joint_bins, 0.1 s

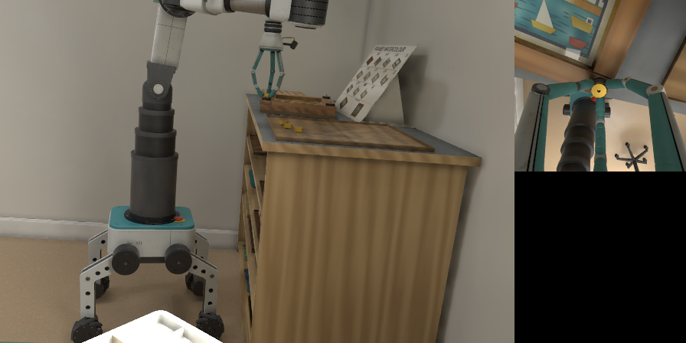R joints 91 40 -84 125 -92 95 20, 370 -72 867, 0 0 -100, -43 -90 0, 23, tips 0 -19 200, 15 8 200, -16 10 200. Torso joints 269. Base. Camera -67 -1784 1016, 23 94 -23, 97 -22 8

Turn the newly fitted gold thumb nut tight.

128 128 128 128 128 128 128 5 128 139 124 116 121 122 140 121 123 128 128 128 128
